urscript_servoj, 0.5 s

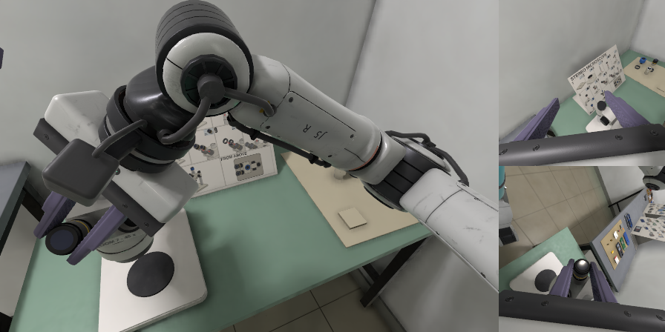R joints 75 7 -57 112 -102 82 -53, 338 164 1004, 3 69 -72, 48 63 61, 35. L joints 95 66 -46 110 -88 88 21, 504 272 1164, 69 -33 -65, -43 -90 0, 103. Torso joints 270. Base. Camera 152 -15 1247, 74 -13 -66, -18 -98 0
servoj([1.3010, 0.1214, -0.9873, 1.9538, -1.7771, 1.4230, -0.9285]) # right
rq_move(186) # right
servoj([1.6500, 1.1499, -0.8021, 1.9221, -1.5435, 1.5314, 0.3623]) # left
rq_move(50) # left
set_torso([0.270])
set_base([0.000, 0.000, 0.0000])

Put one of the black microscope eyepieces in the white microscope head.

servoj([1.2910, 0.1241, -0.9950, 1.9347, -1.7823, 1.4116, -0.9536]) # right
rq_move(152) # right
set_base([0.000, 0.000, 0.0002])
